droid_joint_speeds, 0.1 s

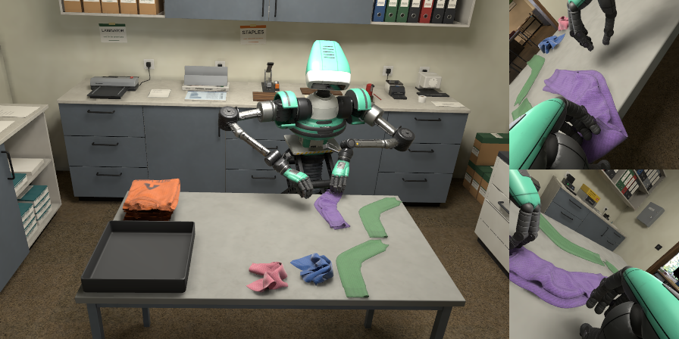R joints 92 86 -103 119 104 -15 -29, 490 -228 55, 28 25 -93, 68 63 38, 20, tips 15 29 124, 21 65 125, 4 65 125, -13 65 122, -28 68 110. L joints 73 35 -84 124 37 -71 54, 404 -42 24, 1 -1 -100, -79 61 -2, 35, tips 15 -22 124, 21 -72 125, 4 -72 125, -13 -73 122, -28 -75 110. Torso joints 217. Base. Camera 2092 -903 1012, -87 23 -44, 25 97 3

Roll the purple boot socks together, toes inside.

[0.00, 0.00, 0.00, 0.00, 0.00, 0.00, 0.00, 0.78, 0.000, 0.000, 0.000, 0.000, 0.000, 0.000, 0.000, 0.000, 0.000, 0.000, 0.000, 0.000, 0.000, 0.000, 0.000, -0.16, 0.15, -0.06, 0.18, -0.47, 0.18, 0.16, 0.58, 0.000, 0.000, 0.000, 0.000, 0.000, 0.000, 0.000, 0.000, 0.000, 0.000, -0.011, 0.000, 0.000, 0.000, 0.000, 0.001, 0.000, 0.000, 0.00]
